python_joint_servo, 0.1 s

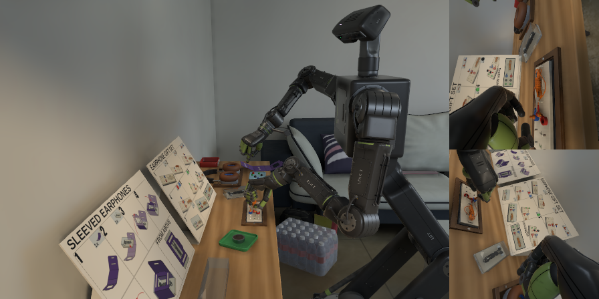R joints -59 113 26 123 13 -13 57, 443 -245 137, 34 -1 -94, 59 78 20, 0, tips 21 44 80, 17 47 124, 6 44 75, -10 41 66, -22 39 60. L joints 6 12 -50 117 -25 -72 -1, 408 40 40, 45 38 -81, -73 68 -8, 4, tips 18 -33 107, 18 -61 108, 7 -44 75, -10 -40 66, -22 -39 59. Torso joints 424. Base. Camera 310 1217 567, 15 -96 -25, -99 -15 -3
right.servo_j([-1.025, 1.979, 0.462, 2.139, 0.229, -0.225, 0.992])
right.gripper.move(0.000)
right.move_thumb(0.021, 0.044, 0.080)
right.move_index(0.017, 0.047, 0.124)
right.move_middle(0.006, 0.044, 0.075)
right.move_ring(-0.010, 0.041, 0.066)
right.move_little(-0.022, 0.039, 0.060)
left.servo_j([0.103, 0.218, -0.866, 2.043, -0.428, -1.264, -0.011])
left.gripper.move(0.004)
left.move_thumb(0.018, -0.033, 0.107)
left.move_index(0.018, -0.061, 0.108)
left.move_middle(0.007, -0.044, 0.075)
left.move_ring(-0.010, -0.040, 0.066)
left.move_little(-0.022, -0.039, 0.059)
torso.move(0.424)
base.move(0.000, 0.000, 0.000)

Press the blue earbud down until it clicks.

right.servo_j([-1.026, 1.979, 0.462, 2.139, 0.229, -0.225, 0.992])
right.move_index(0.017, 0.049, 0.125)
right.move_middle(0.006, 0.043, 0.075)
right.move_ring(-0.010, 0.040, 0.066)
left.servo_j([0.147, 0.209, -0.856, 2.044, -0.350, -1.362, 0.117])
